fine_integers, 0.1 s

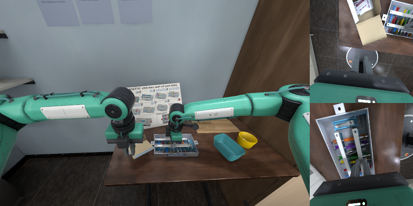R 511 -116 823, 0 0 -100, -100 2 0, 11. L 388 80 951, 0 -1 -100, -3 -100 1, 13. Base. Camera 145 -4 1299, 86 -3 -50, -4 -100 0
51147,-11584,82265,-21996,22406,56,1073,38811,7967,95108,31343,-414,-22,1347,0,0,0

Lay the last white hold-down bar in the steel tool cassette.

51131,-11588,81780,-21975,22383,17,0,38810,7954,95110,31351,-414,-21,1347,3,-1,-4
